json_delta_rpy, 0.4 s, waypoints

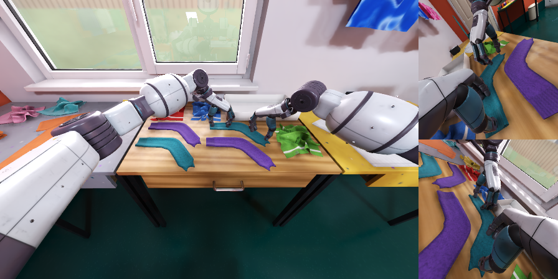R 787 -243 800, 0 0 -100, 83 55 0, 61, tips 21 18 153, 30 99 155, 6 98 154. L 886 -59 781, 0 0 -100, -1 100 0, 60, tips 21 -18 153, 30 -98 155, 6 -98 155. Base. Head 0 42. Camera 264 0 1224, 74 0 -67, 0 -100 0

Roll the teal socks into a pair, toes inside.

{"right": {"position": {"x": 1.5, "y": 0.4, "z": -12.4}, "rotation": {"roll": 0.0, "pitch": -0.1, "yaw": 0.0}, "thumb": {"thumb_x": 0.2, "thumb_y": -0.3, "thumb_z": 0.1}}, "left": {"position": {"x": 0.2, "y": 0.5, "z": -4.2}, "rotation": {"roll": 0.2, "pitch": 0.1, "yaw": 0.0}, "thumb": {"thumb_x": 0.1, "thumb_y": 0.6, "thumb_z": -0.1}, "index": {"index_x": -1.0, "index_y": -1.0, "index_z": 0.0}, "middle": {"middle_x": 1.0, "middle_y": 0.0, "middle_z": 0.0}}, "base": {"forward": 0.1, "left": 0.1, "turn_left": 0.0}}
